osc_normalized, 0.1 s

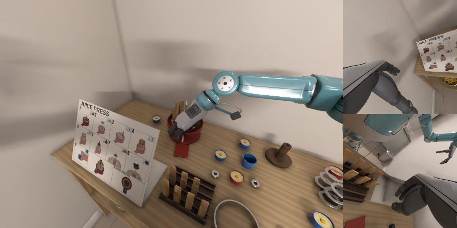R 449 -182 1075, 34 8 -94, -23 97 0, 17, tips 15 31 124, 21 63 126, 4 63 125. L 430 387 1268, 0 0 -100, -100 0 0, 96, tips 15 12 123, 21 -106 124, 4 -106 125. Base. Head -20 37. Camera 133 -30 1428, 75 -27 -60, -34 -94 0

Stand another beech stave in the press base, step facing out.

[-0.117, 0.110, -0.091, 0.005, -0.019, 0.160, 0.63, 0.000, 0.000, 0.000, 0.000, 0.000, 0.000, 0.000, 0.000, 0.000, 0.000, 0.000, 0.000, 0.000, 0.000, 0.000, -1.00, 0.000, 0.000, 0.000, 0.000, 0.000, 0.000, 0.000, 0.000, 0.000, 0.000, 0.000, 0.000, 0.000, 0.000]
